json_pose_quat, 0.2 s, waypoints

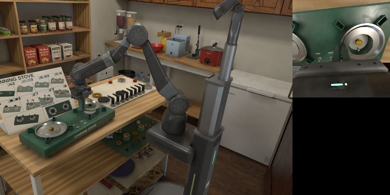R 487 332 114, 0 0 -100, 11 -99 0, 5. Base. Camera -493 1019 732, 55 -72 -42, -78 -63 7
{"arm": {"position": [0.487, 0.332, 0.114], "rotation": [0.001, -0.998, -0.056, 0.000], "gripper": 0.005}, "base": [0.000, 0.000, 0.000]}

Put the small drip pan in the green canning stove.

{"arm": {"position": [0.489, 0.332, 0.104], "rotation": [0.000, -0.998, -0.056, 0.001], "gripper": 0.000}}
